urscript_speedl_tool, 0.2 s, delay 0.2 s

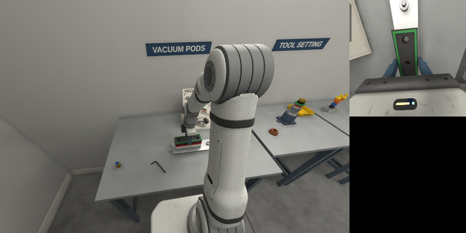R 81 598 467, 1 100 0, 14 0 -99, 54. Base. Camera 691, 0 67 75, 100 0 0

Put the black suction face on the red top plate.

speedl(in_tool([0.000, 0.004, 0.032, 0.00, 0.00, 0.00]), a=5)
rq_move(154)
set_base([0.000, 0.000, 0.00])
